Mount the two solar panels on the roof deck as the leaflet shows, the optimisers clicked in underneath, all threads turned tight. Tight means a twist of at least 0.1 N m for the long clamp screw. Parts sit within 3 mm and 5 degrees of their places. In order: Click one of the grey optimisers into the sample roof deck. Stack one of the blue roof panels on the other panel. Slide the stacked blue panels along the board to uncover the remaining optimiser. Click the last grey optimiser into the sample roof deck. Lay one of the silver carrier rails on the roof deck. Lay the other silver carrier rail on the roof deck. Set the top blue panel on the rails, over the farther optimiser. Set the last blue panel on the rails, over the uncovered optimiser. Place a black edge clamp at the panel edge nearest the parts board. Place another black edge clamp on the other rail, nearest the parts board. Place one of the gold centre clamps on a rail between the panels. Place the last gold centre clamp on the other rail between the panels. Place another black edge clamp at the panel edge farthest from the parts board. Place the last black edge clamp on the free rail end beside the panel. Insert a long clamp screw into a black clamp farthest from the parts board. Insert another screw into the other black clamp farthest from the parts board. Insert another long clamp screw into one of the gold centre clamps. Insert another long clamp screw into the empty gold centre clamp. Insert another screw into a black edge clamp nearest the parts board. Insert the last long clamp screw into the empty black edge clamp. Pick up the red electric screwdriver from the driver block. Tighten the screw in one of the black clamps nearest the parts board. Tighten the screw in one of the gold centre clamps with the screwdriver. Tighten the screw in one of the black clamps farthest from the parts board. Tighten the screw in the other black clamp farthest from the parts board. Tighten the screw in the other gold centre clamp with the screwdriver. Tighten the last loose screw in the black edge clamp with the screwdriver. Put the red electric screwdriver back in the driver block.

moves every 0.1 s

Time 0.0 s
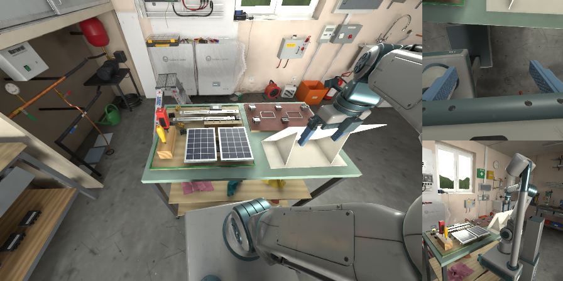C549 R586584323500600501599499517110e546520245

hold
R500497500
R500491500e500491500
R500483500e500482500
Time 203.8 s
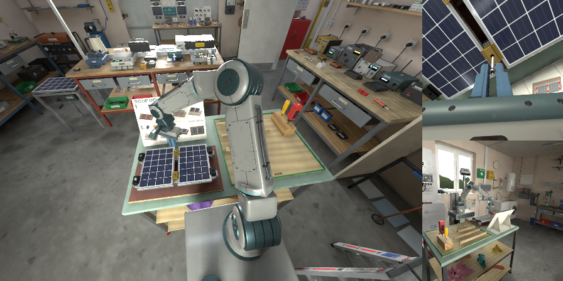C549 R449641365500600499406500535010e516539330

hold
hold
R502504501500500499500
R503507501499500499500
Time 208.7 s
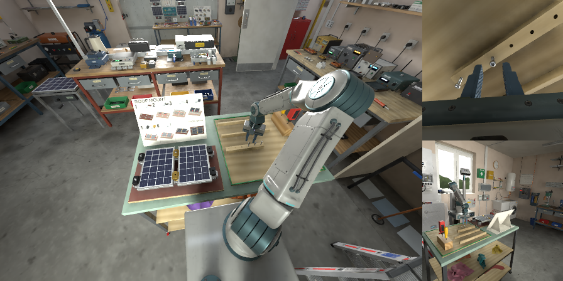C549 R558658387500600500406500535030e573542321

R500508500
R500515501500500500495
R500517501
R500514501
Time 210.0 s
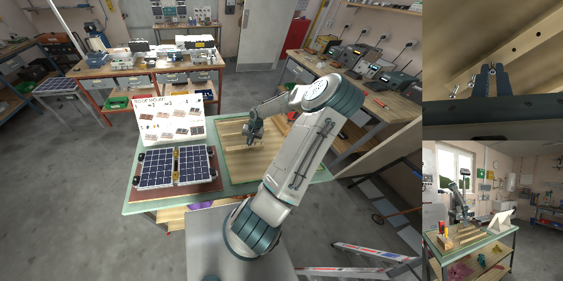C549 R558665388500600500406500535010e574546325

R500488500
R499475499
R493467495
R482468490
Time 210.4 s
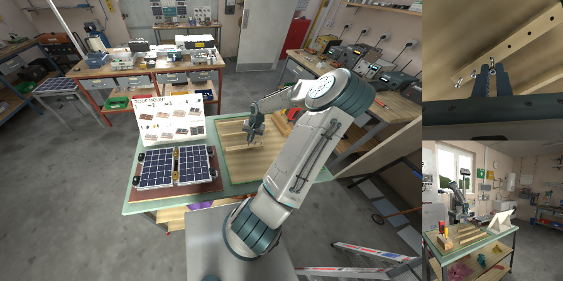C549 R556654386500600500406500535010e572541321

R465477482
R449486473
R441491468
R439491467
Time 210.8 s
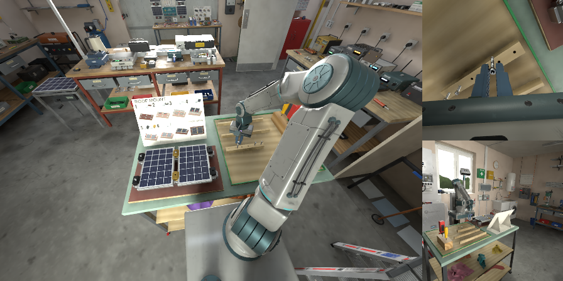C549 R534648375500600500406500535010e561532314

R440491468
R441492468
R440492468
R440491468
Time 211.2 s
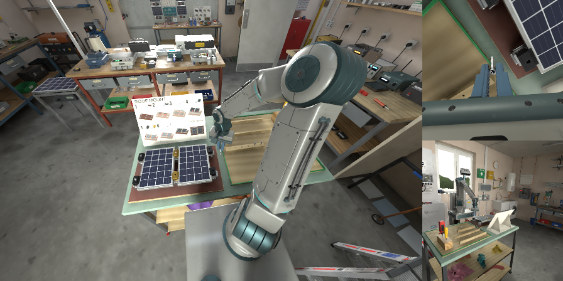C549 R512645363500600500406500535010e547526310

R440491468500500500500
R441491468
R441491468
R441491468
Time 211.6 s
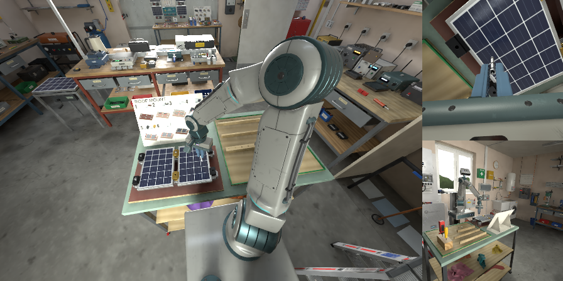C549 R483641347500600500406500535010e535523306

R440492468
R441492469
R446494472
R455498476
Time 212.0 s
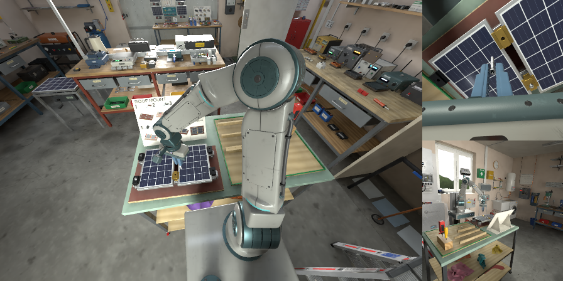C549 R459638334500600500406500535010e524524308

R472506485
R487513494
R497510499
hold
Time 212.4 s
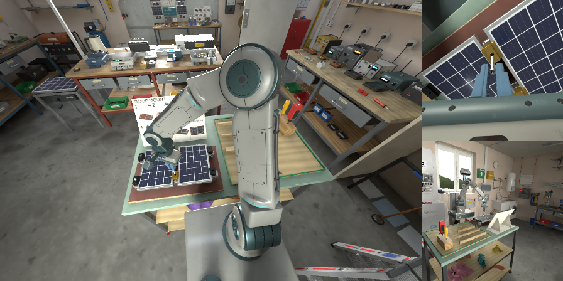C549 R454642331500600500406500535010e518526312

R501500500
hold
hold
hold
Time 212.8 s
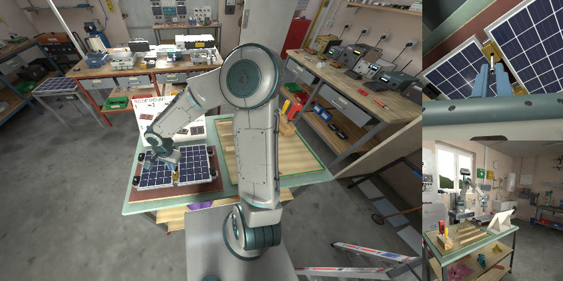C549 R454642331500600500406500535010e519526312

R500504499499500501500
R500508499498500502500
R500509500498500502500
R501509500
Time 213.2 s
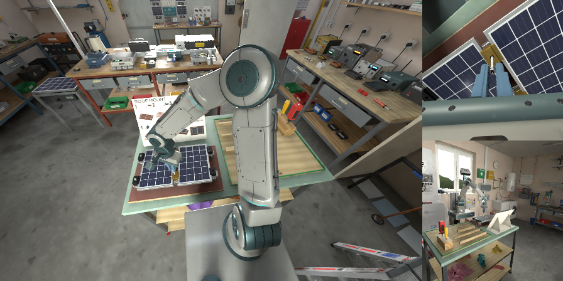C549 R454644331498600498406499535010e519527314

R501511500
R500515500
R500518500
R500518500
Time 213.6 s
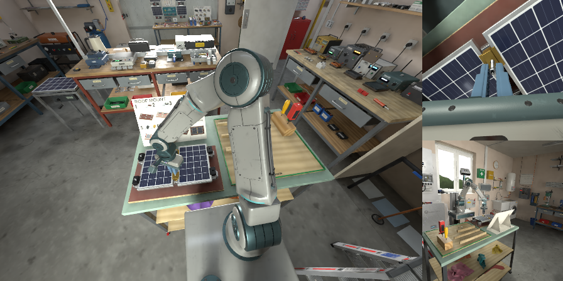C549 R454652331498600497406499535010e516530318

R500517500
R500514500
R500511500
R500507500
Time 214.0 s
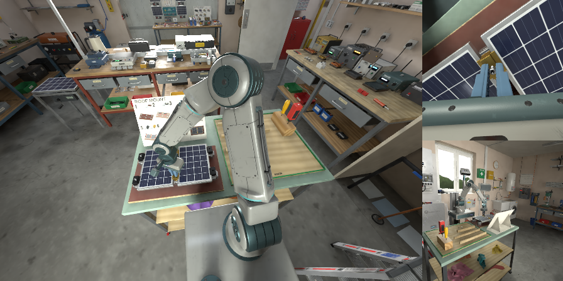C549 R454657331498600497406499535010e513533321

hold
hold
hold
R500499500500500500514
hold
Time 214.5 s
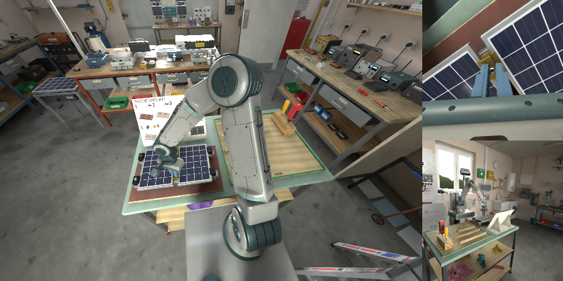C549 R454658331497600497406499535021e513533322

hold
hold
R501495500
R503485501
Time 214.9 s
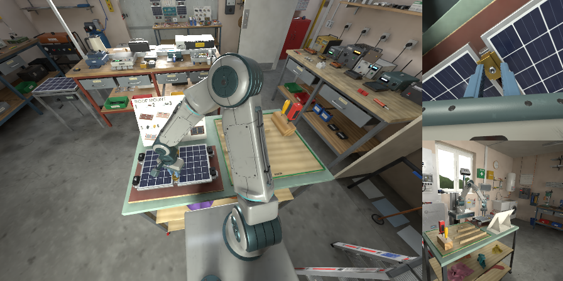C549 R454657331497600497406499535024e513533321

R510478505500501500500
R521478510500503500500
R536486518500505499500
R550496525500507500500
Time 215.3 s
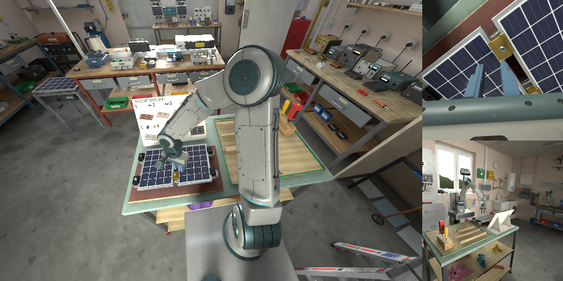C549 R463649336498600498408499539024e522528315

R559503529500508500500
R562505531500508499500
R561506531500508499500
R560506531501508499500
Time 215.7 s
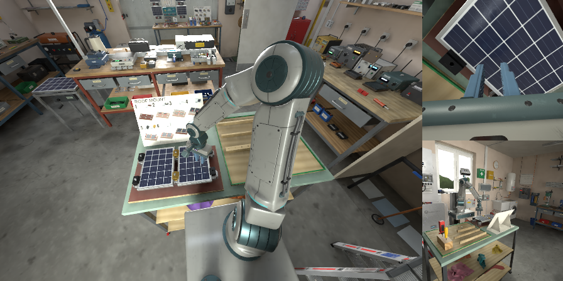C549 R488650349498600498413499549024e535526313

R561505530501508499503
R561505530500508499500
R561505531500508500500
R561505532501508500500e532510506
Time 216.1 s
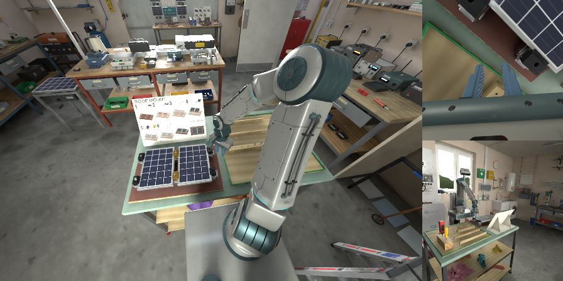C549 R511652360498600499419500558027e548528314

R561505531501508499500
R561506530500508499500
R561506531500508499500
R561505531501508499500
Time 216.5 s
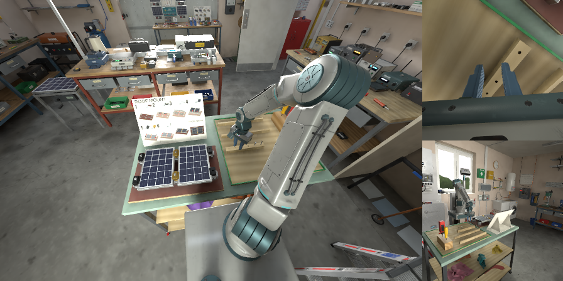C549 R541655375499600499427500568027e561534317

R558505529501508499503
R553504527501507499500
R544504523500506499500
R532503517500504499500
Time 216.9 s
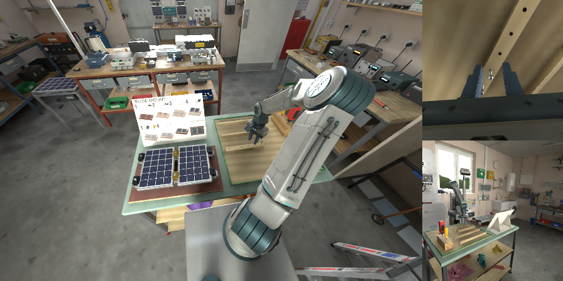C549 R563657387499600500435500576030e571541320

R519501510
R508500504501501500500
hold
hold
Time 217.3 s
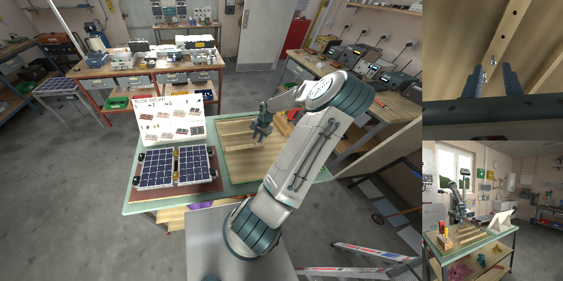C549 R569658389500600500436500577030e573543321

hold
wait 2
R499500500
hold
hold
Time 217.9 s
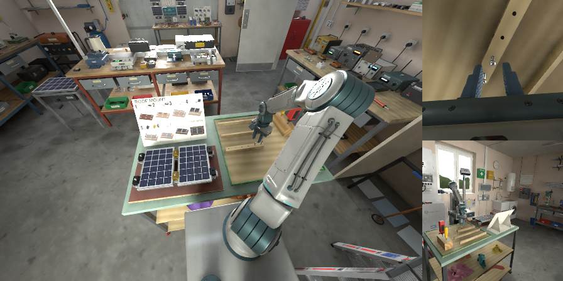C549 R568658389500600500436500577030e573543321

hold
R500508500
R500516500500500500494
R499518500
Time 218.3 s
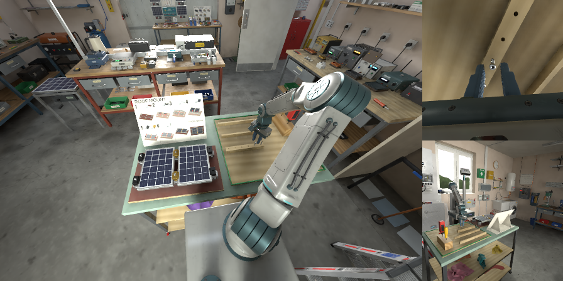C549 R568661389500600500436500577024e574544323

R500515500
R500509500
R500504500
hold
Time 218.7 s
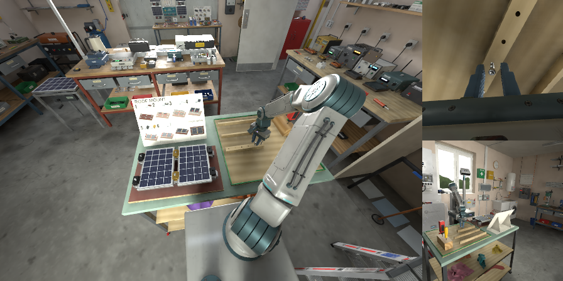C549 R568665389500600500436500577024e574546325

hold
R500500500500500500477
hold
hold
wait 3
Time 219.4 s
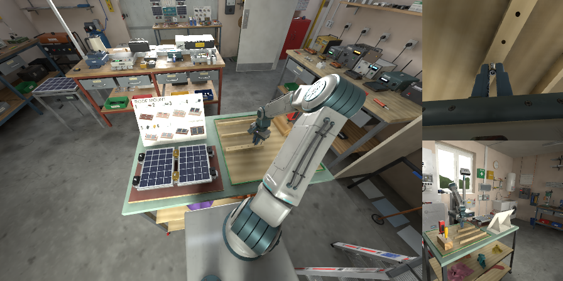C549 R568665389500600500436500577010e574547325

R500488500
R499475499
R491467498
R480467495
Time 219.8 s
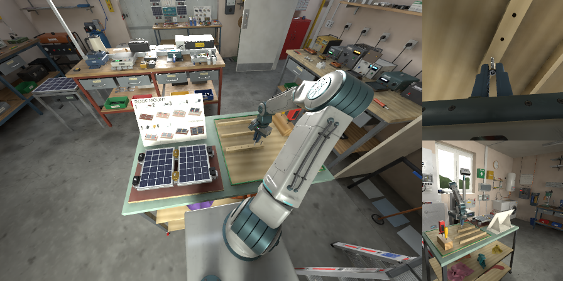C549 R568658389500600500436499577010e572542321

R461473492
R444481487
R435485485
R434486485
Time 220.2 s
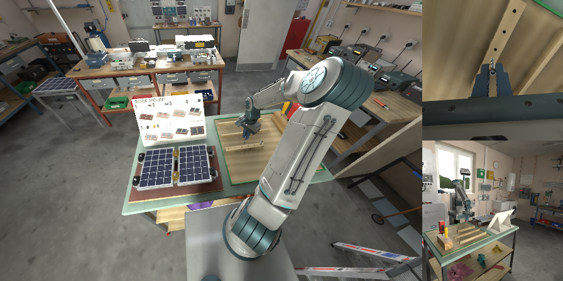C549 R546647384500600500436500577010e561533317

R434486485
R435486485
R434486485
R435487485
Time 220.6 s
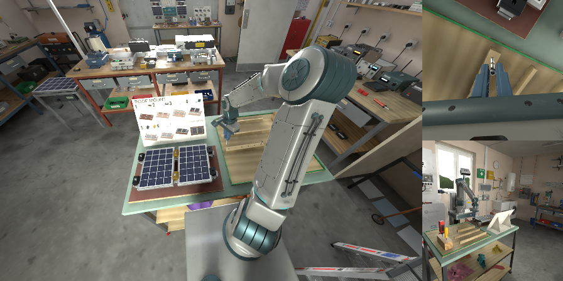C549 R517641378500600500436500577010e547528315

R441490487
R451494489500500500500
R469503493
R486511497
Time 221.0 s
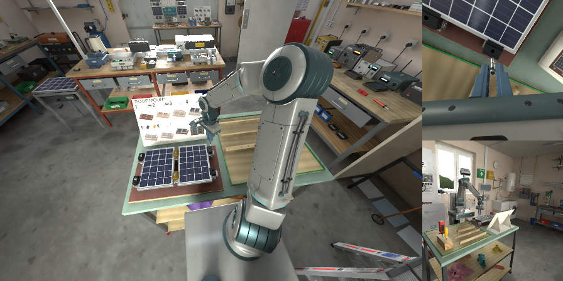C549 R497639373500600500436500577010e539528316

R497510500
R500504500
hold
hold
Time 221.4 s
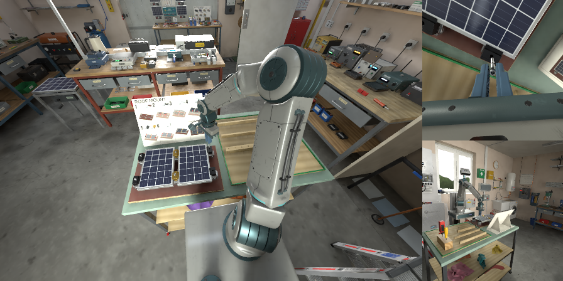C549 R496642372500600500436500577010e538529318

R502505500499500502500
R503510500499500503500
R502510500499500503500
R501509500
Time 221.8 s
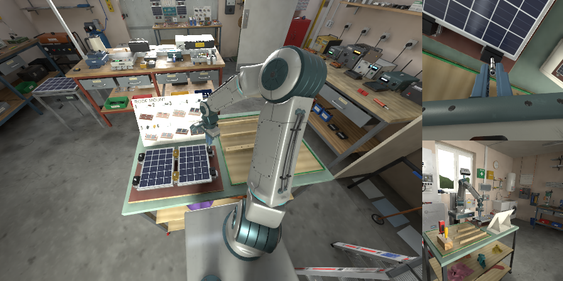C549 R496645372496600499436498577010e540530319

R500511499500500500500
R500515500
R500517500e502509512
R500519500e502509513
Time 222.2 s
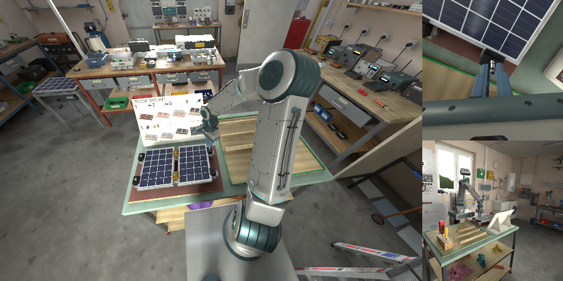C549 R496651372496600499436499577010e540533323

R501517500
R500514500
R500510500
R500507500
